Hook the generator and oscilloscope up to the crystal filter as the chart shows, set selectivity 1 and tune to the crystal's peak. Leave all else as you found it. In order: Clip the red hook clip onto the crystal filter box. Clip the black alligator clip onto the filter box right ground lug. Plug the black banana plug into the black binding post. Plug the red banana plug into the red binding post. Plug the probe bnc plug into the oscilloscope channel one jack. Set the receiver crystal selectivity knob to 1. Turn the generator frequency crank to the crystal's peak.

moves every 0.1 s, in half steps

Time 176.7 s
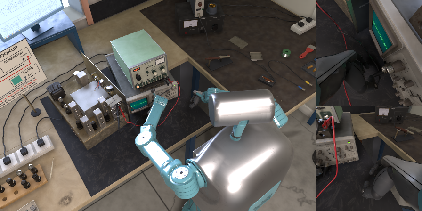C553 R530826496441580487517528595014t517526606i517568607m507543574e625797469 L482837492531571564569437536015t517474606i517432608m506457574e473777402

R513446513512480499500 L508482401
R515446513512480499500 L506480395500504502500
R515444515512480499500 L502472398501510508500e440514421
R515446515512480497500 L491458406501520516500e452516422
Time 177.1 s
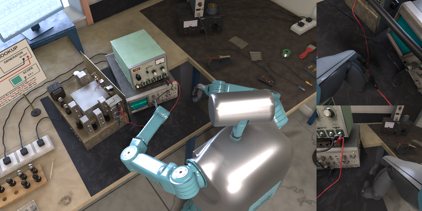C553 R534814499444582486502519598014t517526606i517568607m507543574e630791472 L482832470531571563574440532015t517474606i517432608m506457574e457780386

R515446515514480499500 L479446415502528524500e452500426
R513446513514478499500 L470438422505534532500
R513446513512478499500 L468434424505538536500
R515446513512480499500 L464434427505540536500
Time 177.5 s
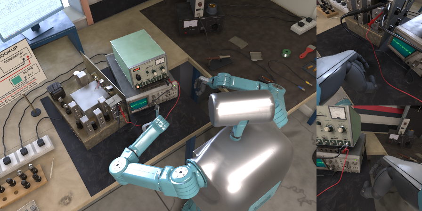C553 R537802502447583485487509599014t517526606i517568607m507543574e635783475 L476819453529576558591459509015t517474606i517432608m506457574e446777370

R515446513512480499500 L459432433505540536500
R515446513512480499500 L453430440505540538500
R513446515512480499500 L448428448505540538500e467438412
R513448515512480499500 L440428457505542538500
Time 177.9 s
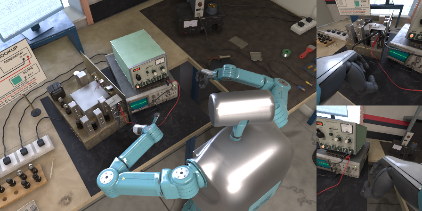C553 R540791504450585485472501596014t517526606i517568607m507543574e639776477 L465804440523581553597486479015t517474606i517432608m506457574e438766352

R515446515512480499500 L435428465507542538500
R515446513514480499500 L431430469507540538500
R515446513514480499500 L430430473507540538500
R515448513512480499500 L428430476505542538500
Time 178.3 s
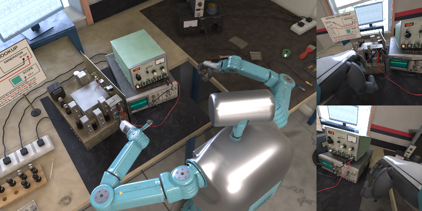C553 R543780507453587487458492591014t517526606i517568607m507543574e642770478 L451789434516585551586513451015t517474606i517432608m506457574e437755331

R513446513512480499500 L428430476505542540500
R513446513512480499500 L428430476507540540500
R513448513512482499500 L430434475507540536500
R513458511510484499500 L442444480506534530500
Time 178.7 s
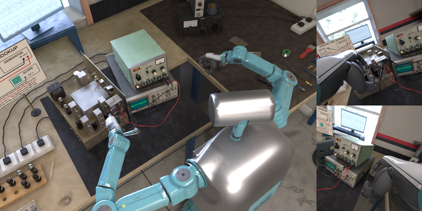C553 R546768510455589488446484583014t517526606i517568607m507543574e644765479 L435775429508586551561536430015t517474606i517432608m506457574e441748315

R509470509506488498500 L457458487506524524500
R504484506504494500500 L477478494
L492494499500504504500
R500500500500500500500
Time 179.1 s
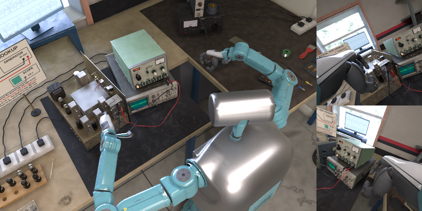C553 R547766511456589488442482580014t517526606i517568607m507543574e644764480 L431770428505585552552543426015t517474606i517432608m506457574e443747312

hold
hold
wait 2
B500500504
B500500517
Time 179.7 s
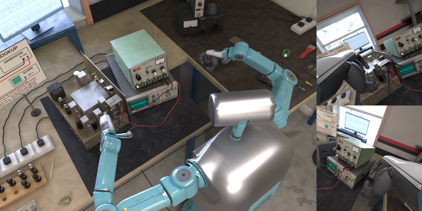C553 R547765511456589488442483580014t517526606i517568607m507543574e643764480 L431771428505585552552542426015t517474606i517432608m506457574e443747311

B500500534
B499499548
L500500498 B499499558
B499499563
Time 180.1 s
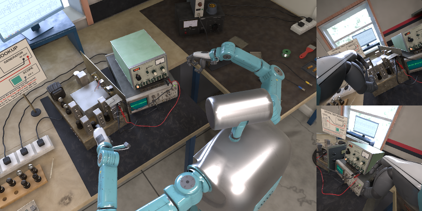C553 R527766506459589482432483571014t517526606i517568607m507543574e627764489 L424771408497585552562542434015t517474606i517432608m506457574e452747295

B500499562
R500500500 B500499555
B500499543
B500500528
